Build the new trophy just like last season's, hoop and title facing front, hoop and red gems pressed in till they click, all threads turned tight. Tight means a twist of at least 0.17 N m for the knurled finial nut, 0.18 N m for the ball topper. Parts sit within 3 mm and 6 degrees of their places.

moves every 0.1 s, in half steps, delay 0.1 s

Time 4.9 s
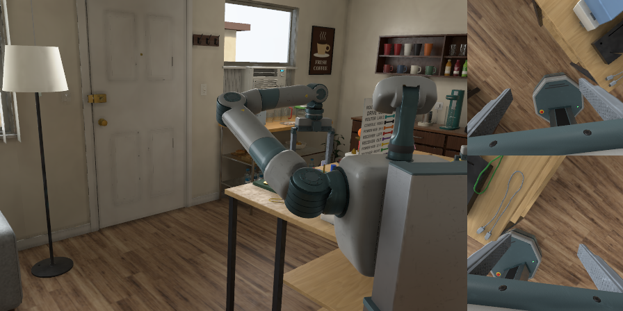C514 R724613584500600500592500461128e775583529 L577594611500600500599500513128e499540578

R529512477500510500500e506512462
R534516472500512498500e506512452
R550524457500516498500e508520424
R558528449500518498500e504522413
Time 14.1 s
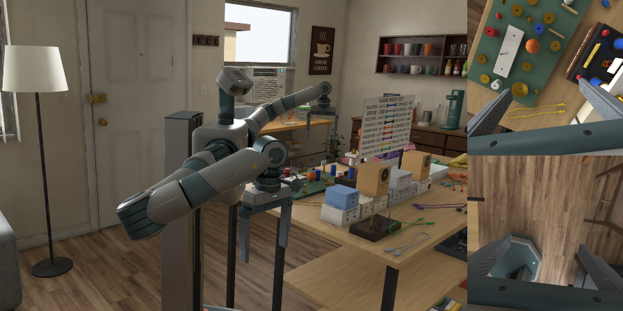C514 R523620480500600499422500437128e448590465 L624601770500600499597500476128e548570782

L500496502
hold
hold
hold
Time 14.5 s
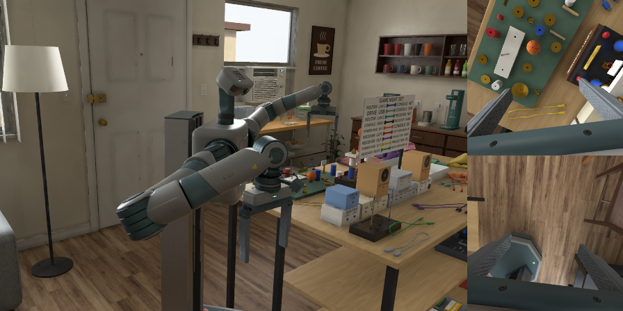C514 R523620480500600499422500437128e448590465 L624601771500600500597500477128e548569782

hold
L496496499
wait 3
L491508502498502500460
L485522503494506501460
L470548508489512504460
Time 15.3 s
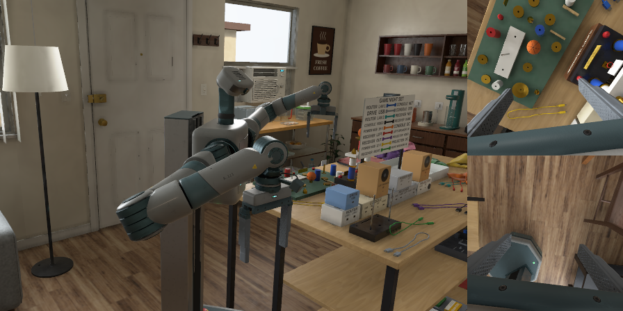C514 R523620480500600499422500437128e448590465 L623601771500600500597500476110e548570782

L455572511482518507461
L440602514476524509500
L431624516471530512500
L429640516467532513500
